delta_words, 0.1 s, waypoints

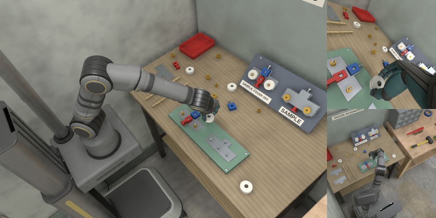R 39 808 596, -15 99 -4, 67 13 73, 33, tips 13 15 104, 17 61 105, 3 62 105. Base. Camera 891, -13 77 62, 99 17 0

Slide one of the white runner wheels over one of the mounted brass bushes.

R left 42 down 4 away 4 ccw 2 tipleft 1 close 14t503530490i500481494m500489497 B500500500
